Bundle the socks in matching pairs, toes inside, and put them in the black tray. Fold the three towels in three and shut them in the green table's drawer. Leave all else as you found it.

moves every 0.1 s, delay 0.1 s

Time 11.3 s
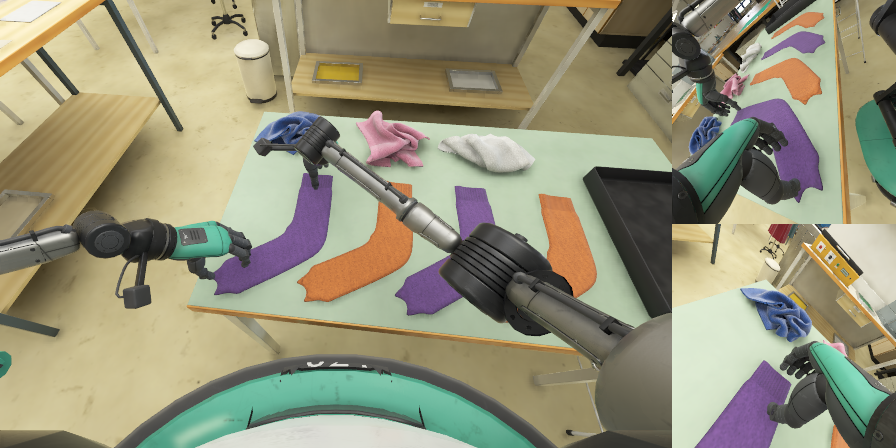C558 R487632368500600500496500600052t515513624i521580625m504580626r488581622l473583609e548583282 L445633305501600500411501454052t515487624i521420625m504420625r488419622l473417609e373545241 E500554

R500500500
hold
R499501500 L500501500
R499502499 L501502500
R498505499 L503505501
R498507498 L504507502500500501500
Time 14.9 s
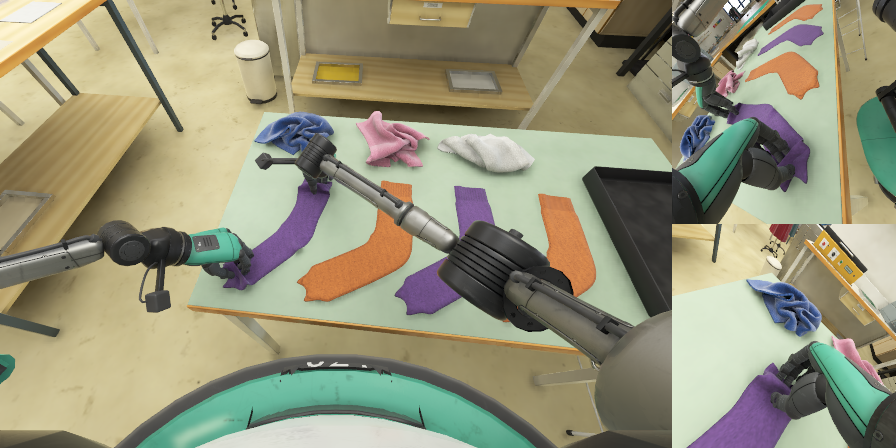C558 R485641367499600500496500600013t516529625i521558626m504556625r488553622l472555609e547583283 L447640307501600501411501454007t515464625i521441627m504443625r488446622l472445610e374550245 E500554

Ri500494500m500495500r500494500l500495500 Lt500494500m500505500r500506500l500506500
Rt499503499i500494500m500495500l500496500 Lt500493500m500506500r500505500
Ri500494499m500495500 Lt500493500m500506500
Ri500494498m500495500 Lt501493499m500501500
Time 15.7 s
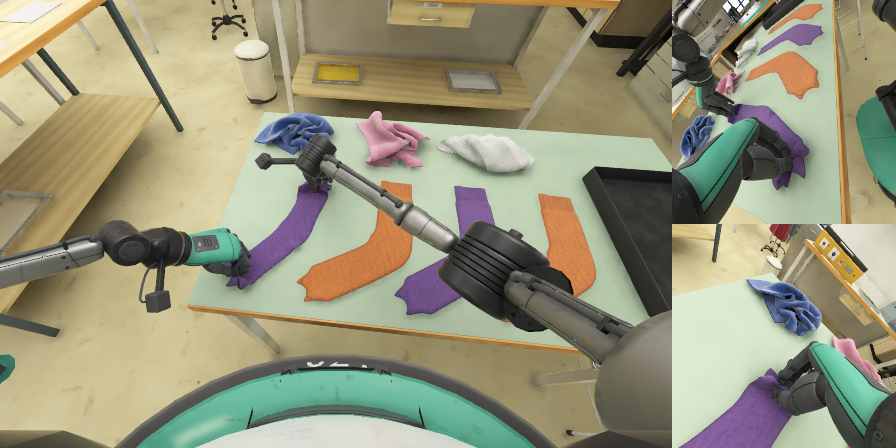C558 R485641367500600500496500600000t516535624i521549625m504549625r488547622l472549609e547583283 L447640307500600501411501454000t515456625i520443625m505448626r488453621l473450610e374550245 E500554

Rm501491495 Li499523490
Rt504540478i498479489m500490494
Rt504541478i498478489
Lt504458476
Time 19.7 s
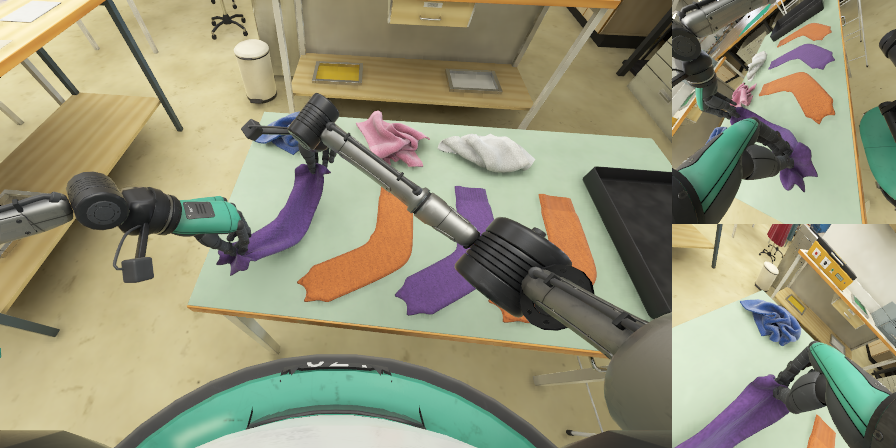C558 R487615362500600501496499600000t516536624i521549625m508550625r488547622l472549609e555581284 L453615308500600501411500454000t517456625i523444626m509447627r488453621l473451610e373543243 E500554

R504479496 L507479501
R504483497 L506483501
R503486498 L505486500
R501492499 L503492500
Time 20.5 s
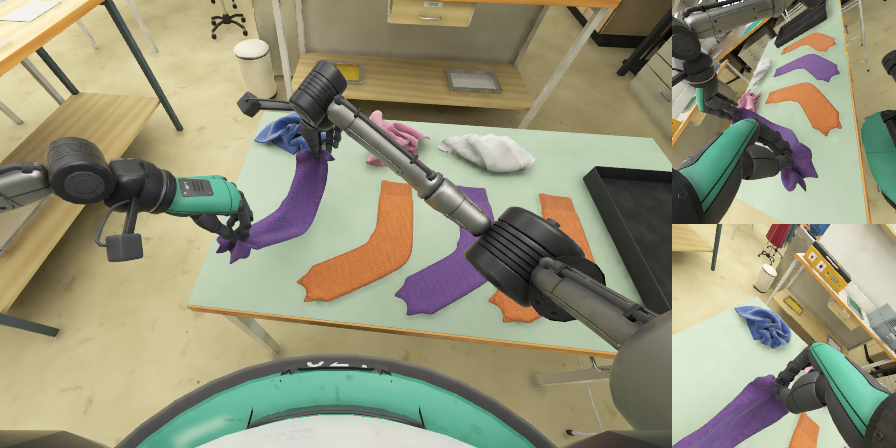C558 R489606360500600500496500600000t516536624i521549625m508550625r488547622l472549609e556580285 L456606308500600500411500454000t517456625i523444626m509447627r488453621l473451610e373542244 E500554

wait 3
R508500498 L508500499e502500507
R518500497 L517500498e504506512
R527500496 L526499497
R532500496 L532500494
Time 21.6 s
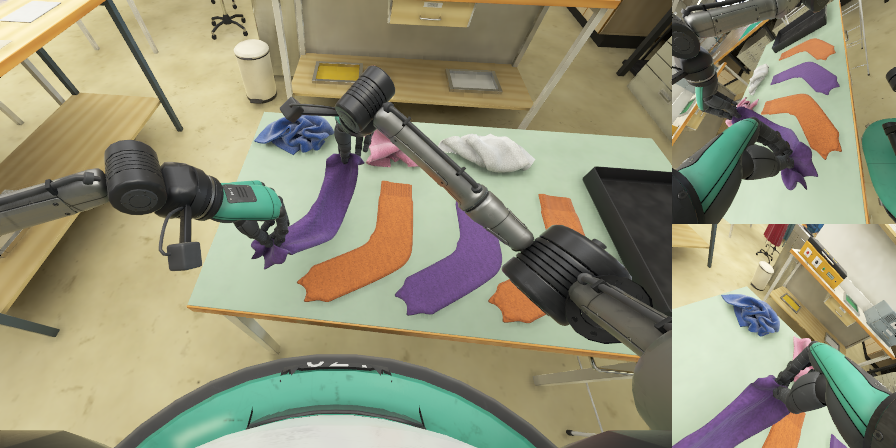C558 R509606357500600501496499600000t516536624i521549625m508550625r488547622l472549609e574584278 L476606306500600500411500454000t517456625i523444626m509447627r488453621l473451610e380554258 E500554

R542500494 L541499494500500500500
R542500494 L541500494
R541500493 L541500494
R541500493 L541500493
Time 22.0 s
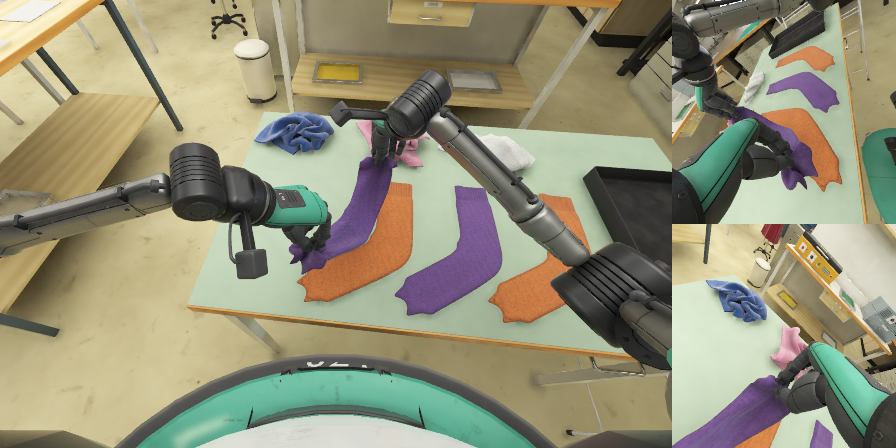C558 R526606355500600501496499600000t516536624i521549625m508550625r488547622l472549609e587583271 L493606303500600500411500454000t517456625i523444626m509447627r488453621l473451610e392564270 E500554

R541500493 L541500493e534516525
R541500494 L541499493
R541500494 L540499494
R542500494 L540500494
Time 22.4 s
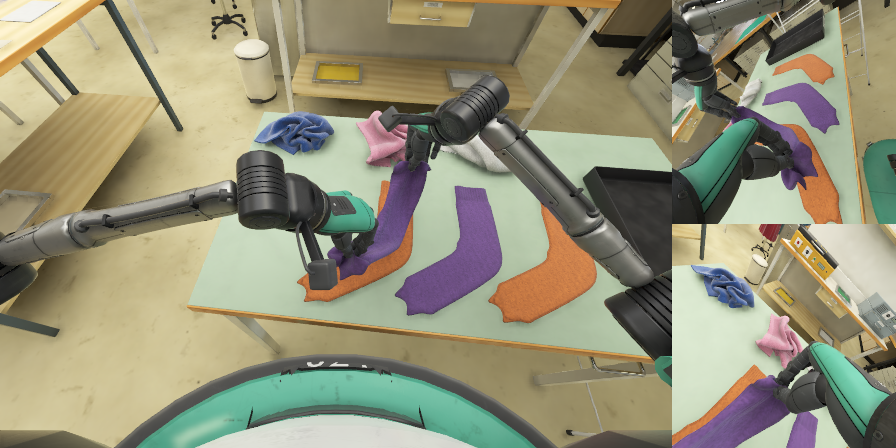C558 R543606352500600501496499600000t516536624i521549625m508550625r488547622l472549609e599580263 L510606300500600500411500454000t517456625i523444626m509447627r488453621l473451610e407571280 E500554

R541499493499499500500 L540500494
R541500493 L541499494
R541500493 L541499493
R541500493 L541500493
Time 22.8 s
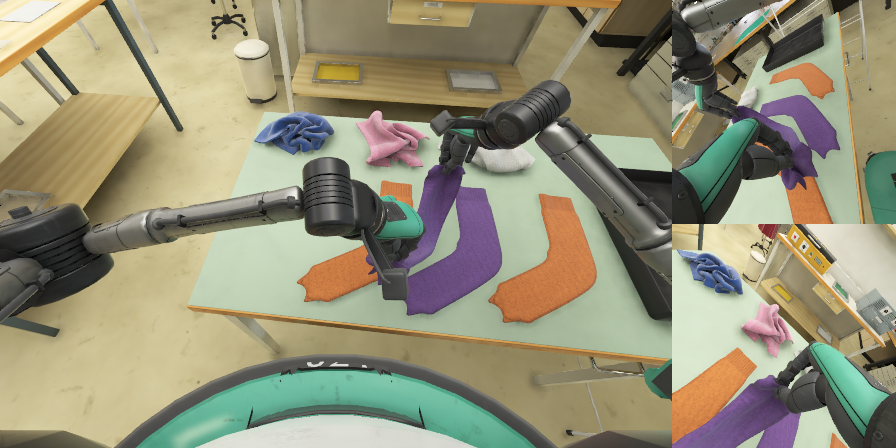C558 R560606349500600500495500600000t516536624i521549625m508550625r488547622l472549609e609575254 L527606298500600500411500454000t517456625i523444626m509447627r488453621l473451610e424575286 E500554

R541499493e523479479 L540500493
R541500493 L540500494e540500508
R541500493 L540499494
R541500493 L540499493
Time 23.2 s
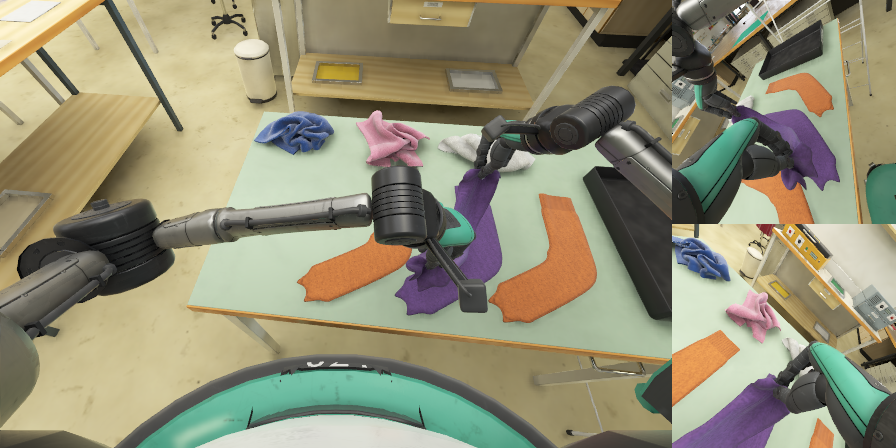C558 R577606346500600500495500600000t516536624i521549625m508550625r488547622l472549609e618566245 L544606295500600500411499454000t517456625i523444626m509447627r488453621l473451610e441576289 E500554

R542500493 L540499492
R539502493 L538501492e535491502
R527510494 L526511495e522489504
R514520496 L513521497e508496501
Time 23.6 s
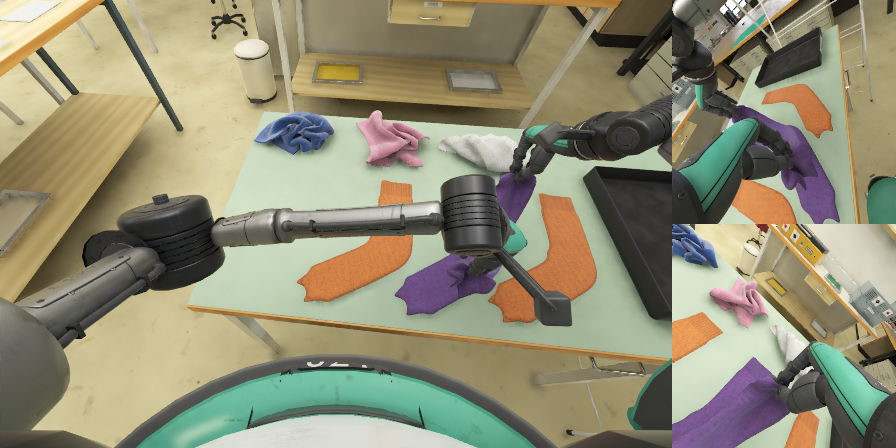C558 R594607343500600500495500600000t516536624i521549625m508550625r488547622l472549609e623557238 L560607292500600500411499454000t517456625i523444626m509447627r488453621l473451610e455573290 E500554

R505524498 L503525499
R500521500 L499521500
R497514501 L497514501
R495509502 L495509502
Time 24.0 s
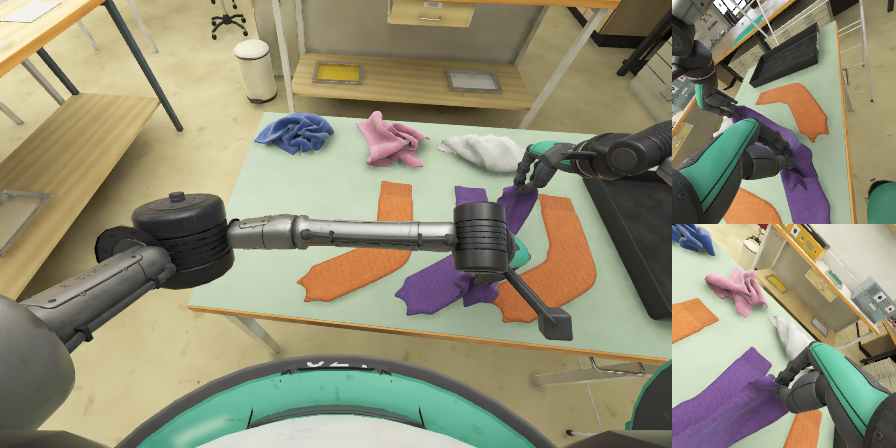C558 R596616343500600500495500600000t516536624i521549625m508550625r488547622l472549609e622561237 L562616292500600500411500454000t517456625i523444626m509447627r488453621l473451610e455575288 E500554

R494507503 L494508503
R493509504 L492509505
R491512505 L491511505e491507496
R491512506 L491513505e491509495
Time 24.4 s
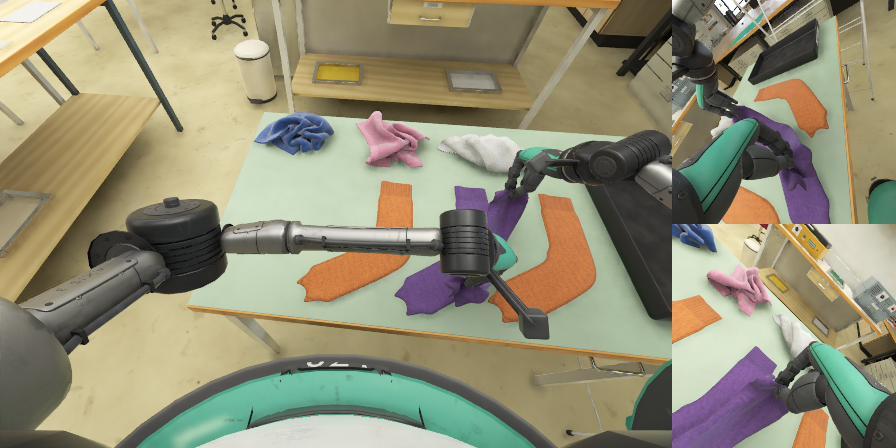C558 R593620344500600500495500600000t516536624i521549625m508550625r488547622l472549609e619565239 L559619293500600500411500454000t517456625i523444626m509447627r488453621l473451610e451577288 E500554

R491514505 L491514505
R492513505 L491514506
R493514504 L492514505
R492514504 L493515504
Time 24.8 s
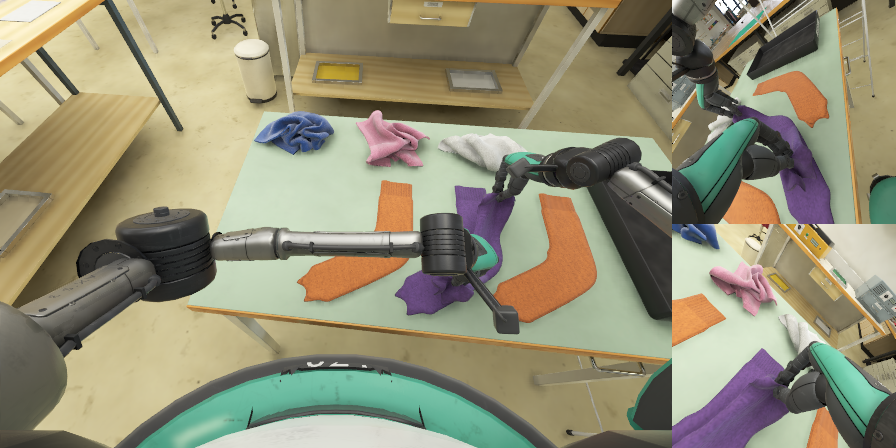C558 R590625346500600500495500600000t516536624i521549625m508550625r488547622l472549609e616570241 L556625295500600500411500454000t517456625i523444626m509447627r488453621l473451610e448579286 E500554

R493515504 L493515504
R494515504 L494515503
R494516504 L494515503
R495515503 L494515503
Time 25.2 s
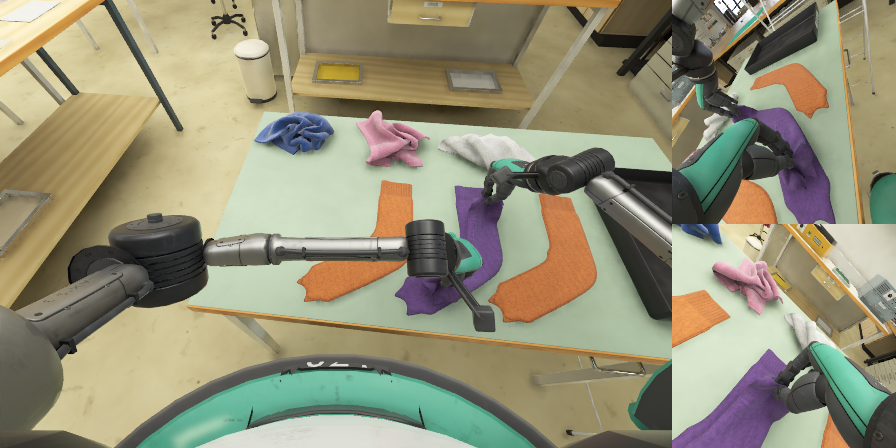C558 R587632348500600500495500600000t516536624i521549625m508550625r488547622l472549609e613574243 L553631297500600500411500454000t517456625i523444626m509447627r488453621l473451610e445581285 E500554

R496514502 L495515503
R496513502 L497513502
R497511502 L498511501
R498509501 L498509501
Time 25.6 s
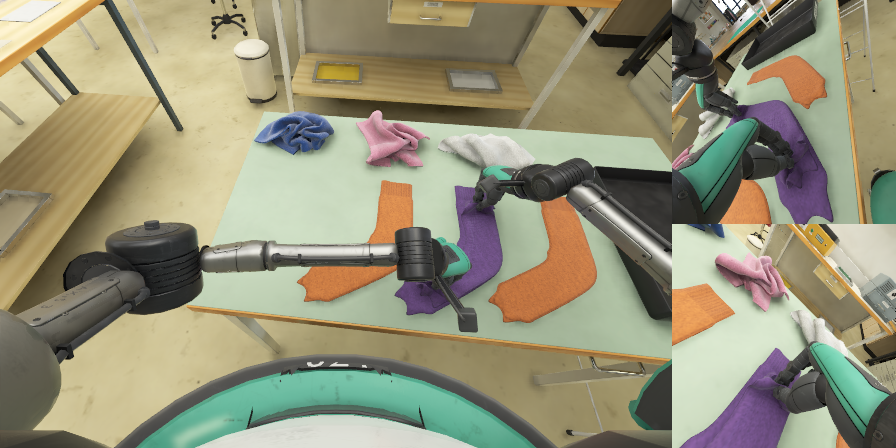C558 R585637349500600500495500600000t516536624i521549625m508550625r488547622l472549609e610577244 L551637298500600500411500454000t517456625i523444626m509447627r488453621l473451610e444583283 E500554

hold
L499502500
hold
hold
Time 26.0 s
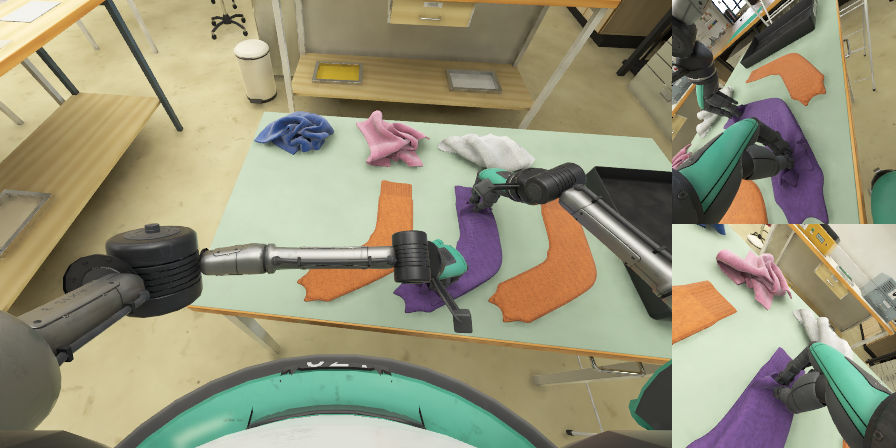C558 R585639349500600500495500600000t516536624i521549625m508550625r488547622l472549609e610578245 L551639298500600500411500454000t517456625i523444626m509447627r488453621l473451610e444583283 E500554

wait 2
R500501501t505539479 L498501500
R500501503t503530486i499486493m496494496r499506501l498505501 L497501499t502469484i497514493m496508495r499494502l498495501
R500501504t500504497i500510501m496512500r499516501l497517502 L496502499t499499497i498495499m496491499r499482502l497485502
R500500504t500481500i501525501m499526501r499531500l499530501 L496502498t498526500i500481500m497475499r499473501l499472501
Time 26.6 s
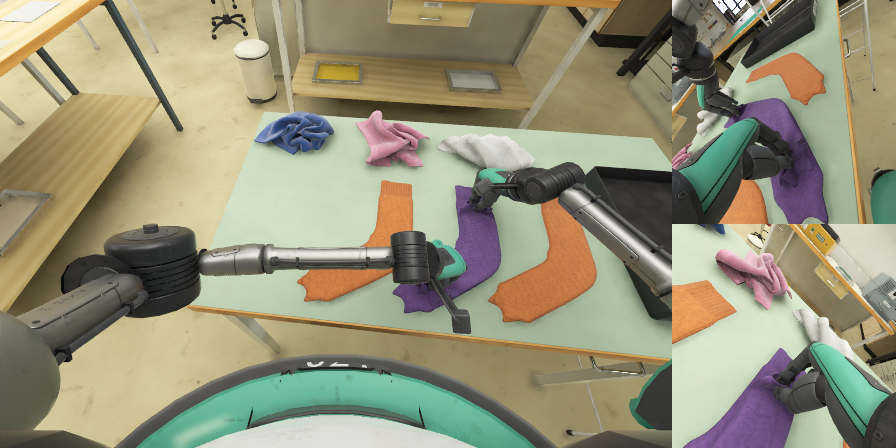C558 R585639350500600500495500600000t513538624i517552626m505552624r487553623l470555611e609578245 L550639298500600500411500454000t516455625i521442625m505445626r487446623l471445611e443583283 E500554

R500500504t502473501i503526501m499529501r500525500 L496501498t499533499i500479500r500474499l500476500
R500500504t501472501i502520499m500519500r501513499 L496500498t499534499i500476499m499481499r501484499
R500500504t500488500i501512499m499509500r501508499l502508498 L497501499t500523497i499482498m499483498r501491499l502492498
R500499504i501506499m500503500 L497501499t500512499i499488499m499486499l502494498
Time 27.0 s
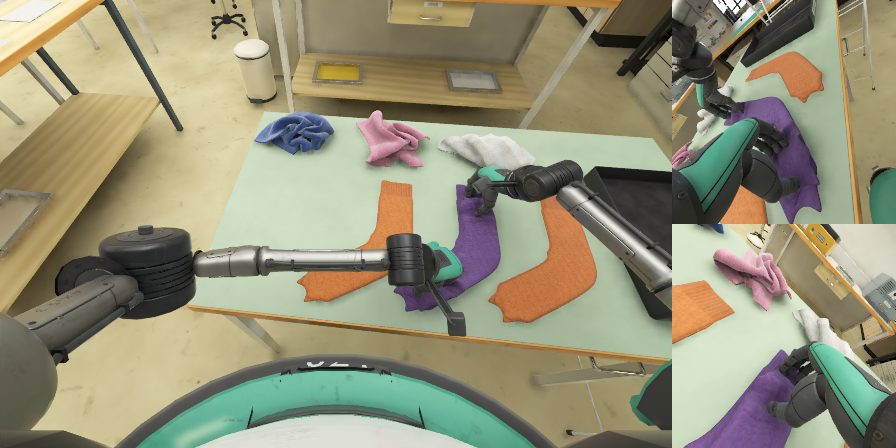C558 R585640352500600500495500600053t515511624i521579626m504580625r487577622l471581610e609579246 L549639297500600500411500454058t515490623i521416624m504419624r487420622l471421610e442583282 E500554

R500499503t500501500i500503500 L497500498t500500501
R500499503t500501500 L497500498t500489501i500506501m500502501r500503500l500501500
R501500503 L497500498t501473498i500517500m501511500l500503500
R501500504 L497500499t500498500i501507501m500504501r500499500l500499500
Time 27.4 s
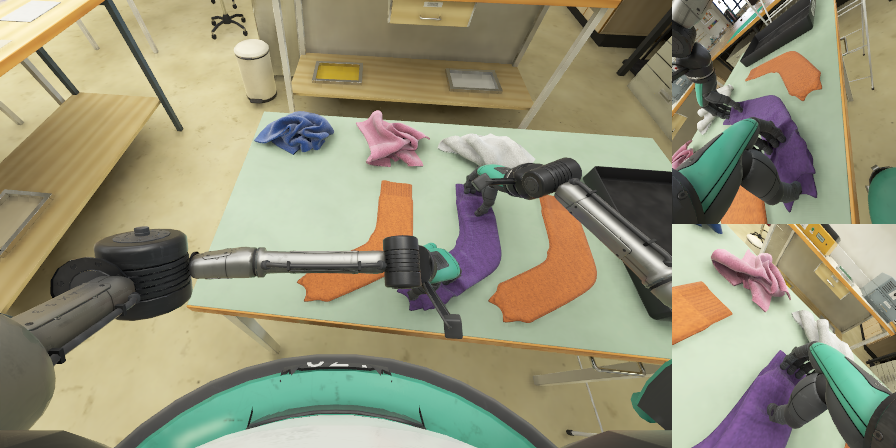C558 R585639353500600500495500600055t515512624i521582625m504581626r487582622l472584609e608579248 L547639297500600500411500454051t515483624i521418625m504416624r487421622l472419609e440584282 E500554

R500500504 L497500499t500497500i500503500m500501500r501500500l500499500
R500500504 L497500498t501489498i500508500m500504500r500505500l500504500
R500500503 L496500498t501480496i500511499m500507499l500506500
R500500503 L496501498t501489498i500507499m500505500
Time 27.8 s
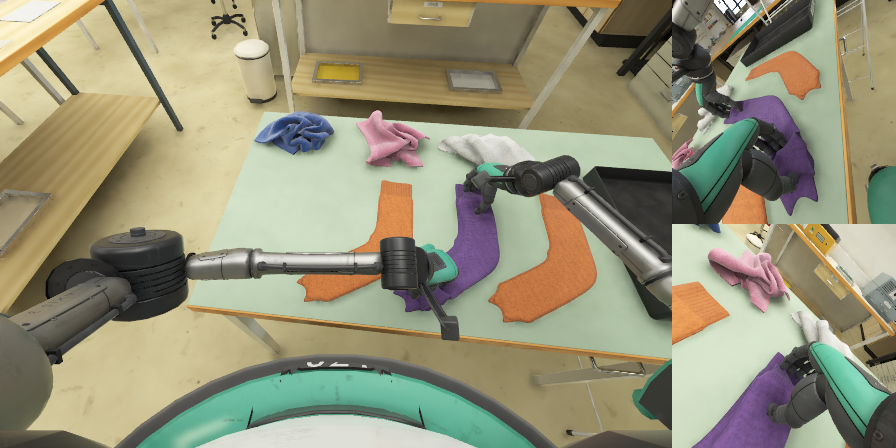C558 R586640354500600500495500600055t515512624i521581626m504581625r487582622l472584609e607579249 L546639296500600500411500454036t516474623i521425625m504420624r488423622l472421609e439584282 E500554

R500500503 L497501499t500499501i500503500m500504501r500505500l500505500
R500500503 L497500499t499504502m500502501r500505500l500505500
R500500502 Lt499505502i500500501l500505500
R500499501 L499500499m500502500r500504500l500504500
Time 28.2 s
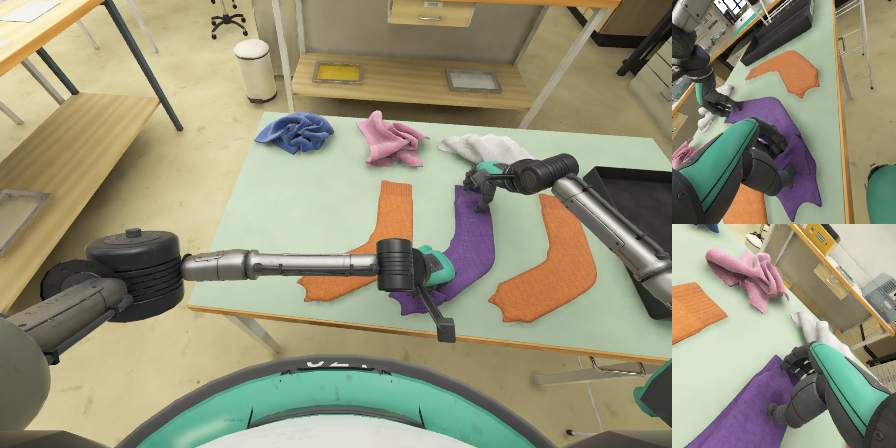C558 R585640356500600500495500600055t515512624i521581626m504581625r487582622l472584609e607580250 L545639296500600500411500454027t515469623i521429625m504425625r487429622l472428609e438584282 E500554

R500495500 L500496499
R500491500 L500492499t500502501l500502500
R500487500 L500487500r500502500e500493506
R500484500 L500484501i500501500
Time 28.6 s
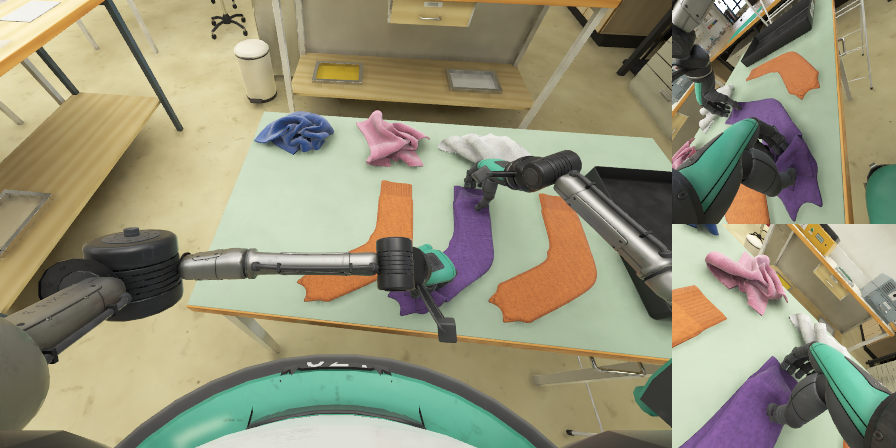C558 R585637356500600500495500600054t515512624i521581626m504581626r487582622l472584609e607579250 L545637295500600500411500454030t515472624i521429625m504427625r487432622l472430609e437583283 E500554

R500482500 L500483500t500510500i500496500m500498500r500492500l500492500
R500483500 L500484500t500515500i500490500m500492500r500486500l501489500
R500486500 L500485500i500490500r500488500l501490500
R500489500 L500488500r500493500l500493500
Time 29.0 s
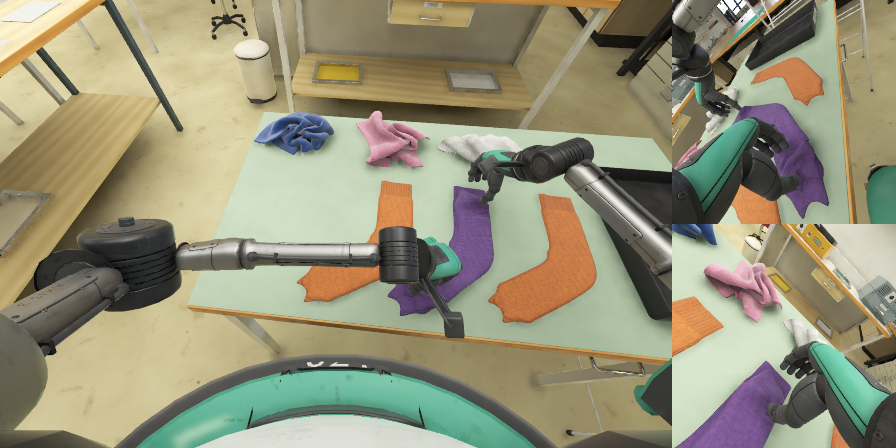C558 R586630356500600500495500600054t515512624i521581626m504581625r487582622l472584609e609577250 L545630295500600500411500454049t515485624i521421625m504420625r487421622l473420609e437581285 E500554

R500494500
hold
L500499500l500499500
hold
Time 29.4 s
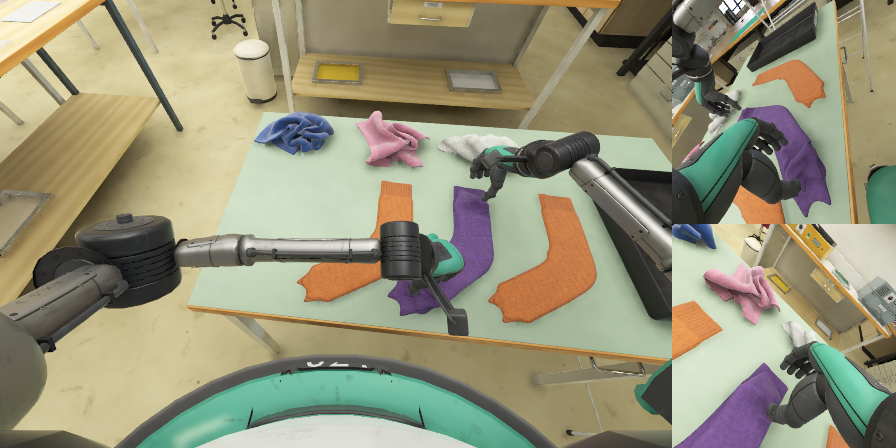C558 R586629356500600500495500600054t515512624i521581626m504581625r487582622l472584609e610576250 L545628295500600500411500454054t515487624i521419625m504419625r487419622l472417609e437580285 E500554

hold
hold
R505496498 L498502499
R512493497 L496504499501499499500
R518491496 L494506499501498498500
